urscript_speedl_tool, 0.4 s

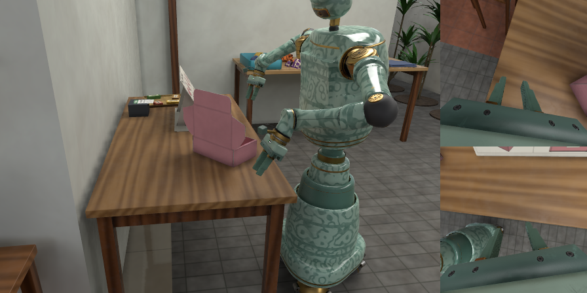R 176 523 1930, -32 92 -25, -46 8 88, 49. L 138 557 1092, -52 85 -11, -20 1 98, 32. Base. Camera 641, 0 40 92, 100 -1 0

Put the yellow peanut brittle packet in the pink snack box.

speedl(in_tool([0.000, 0.000, 0.000, 0.00, 0.00, 0.00]), a=5) # right
rq_move(141) # right
speedl(in_tool([0.000, 0.000, 0.000, 0.00, 0.00, 0.00]), a=5) # left
rq_move(180) # left
set_base([-0.030, -0.155, 0.159])
